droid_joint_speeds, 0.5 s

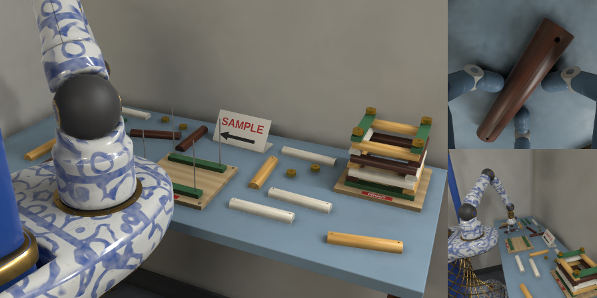R joints -67 46 -21 115 37 25 81, 324 313 800, 0 0 -100, 45 -89 0, 43, tips 0 -30 132, 25 15 133, -25 14 133. Torso joints 562. Base. Camera -441 -683 1463, 70 55 -46, 61 -79 0

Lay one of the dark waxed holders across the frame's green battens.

[0.00, 0.00, 0.00, 0.00, 0.00, 0.00, 0.00, 0.75, 0.000, 0.005, -0.001, -0.015, -0.008, 0.000, 0.003, -0.002, 0.000, 0.000, 0.000, 0.000, 0.000]
